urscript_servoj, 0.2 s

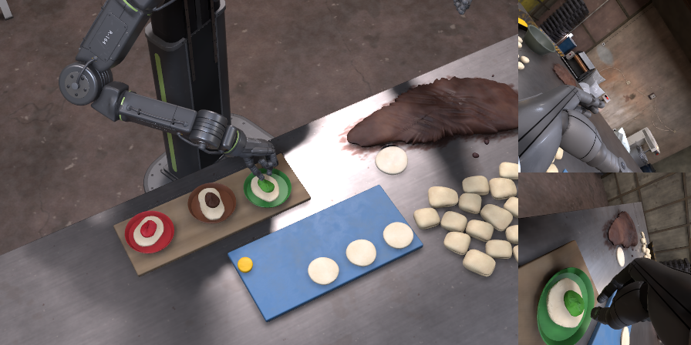R joints -23 41 -3 120 57 -48 -72, 373 -242 78, 45 -11 -89, 25 97 0, 2, tips 12 29 105, 13 50 106, 5 37 62, -9 34 55, -18 33 50. L joints 9 28 4 124 70 -44 73, 515 165 424, 25 -96 10, -96 -24 10, 81, tips 13 10 103, 18 -89 104, 3 -89 105, -11 -90 102, -24 -88 86. Torso joints 836. Camera 1119 -1091 1693, -38 43 -82, 75 66 -1
servoj([-0.4094, 0.7185, -0.0565, 2.1011, 0.9951, -0.8379, -1.2563]) # right
rq_move(249) # right
set_thumb([0.012, 0.029, 0.105]) # right
set_index([0.013, 0.050, 0.106]) # right
set_middle([0.005, 0.037, 0.062]) # right
set_ring([-0.009, 0.034, 0.055]) # right
set_little([-0.018, 0.033, 0.050]) # right
servoj([0.1598, 0.4944, 0.0776, 2.1630, 1.2240, -0.7722, 1.2743]) # left
rq_move(0) # left
set_thumb([0.013, 0.010, 0.103]) # left
set_index([0.018, -0.089, 0.104]) # left
set_middle([0.003, -0.089, 0.105]) # left
set_ring([-0.011, -0.090, 0.102]) # left
set_little([-0.024, -0.088, 0.086]) # left
set_torso([0.836])

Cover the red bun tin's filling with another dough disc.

servoj([-0.3720, 0.7110, -0.0614, 2.0781, 0.9880, -0.8506, -1.2370]) # right
rq_move(225) # right
set_thumb([0.013, 0.022, 0.105]) # right
set_index([0.012, 0.057, 0.106]) # right
